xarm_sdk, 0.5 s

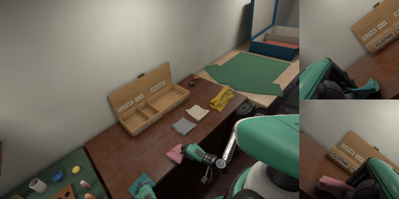R 413 -12 860, 64 10 -76, 75 11 65, 0, tips 14 37 125, 20 51 126, 3 51 126, -12 47 121, -27 49 109. L 421 264 860, 64 -7 -77, -76 7 -64, 0, tips 15 -34 124, 24 -48 125, 3 -49 125, -13 -47 122, -28 -49 109. Base. Camera 97 329 1692, 65 -40 -65, -62 -77 -15
right.set_servo_cartesian([413.0, -11.8, 859.6, 139.5, 0.0, 98.4])
right.set_gripper_position(0)
right.move_thumb(14.5, 36.5, 125.3)
right.move_index(19.9, 51.3, 125.9)
right.move_middle(3.2, 51.5, 126.3)
right.move_ring(-12.2, 46.9, 121.3)
right.move_little(-27.2, 48.6, 109.4)
left.set_servo_cartesian([420.8, 264.1, 859.5, -140.0, -0.7, -95.6])
left.set_gripper_position(0)
left.move_thumb(14.5, -34.4, 124.4)
left.move_index(23.6, -48.3, 125.0)
left.move_middle(3.3, -49.4, 125.5)
left.move_ring(-12.6, -47.2, 122.0)
left.move_little(-27.5, -49.2, 109.2)
base.move(0.0, 0.0, 0.0)

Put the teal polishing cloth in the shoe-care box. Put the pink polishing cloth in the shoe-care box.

right.set_servo_cartesian([428.8, -11.6, 896.2, 140.0, -0.3, 98.5])
right.move_thumb(17.2, 61.6, 115.6)
right.move_index(19.3, 35.4, 120.0)
right.move_middle(4.3, 43.7, 122.3)
right.move_ring(-12.2, 47.4, 121.1)
right.move_little(-27.1, 48.6, 109.4)
left.set_servo_cartesian([436.2, 263.6, 894.4, -140.5, -0.5, -95.6])
left.move_thumb(17.2, -57.0, 115.9)
left.move_index(19.4, -35.9, 119.6)
left.move_middle(4.4, -42.9, 121.9)
left.move_ring(-12.6, -47.1, 122.0)
base.move(0.0, 0.1, 0.0)
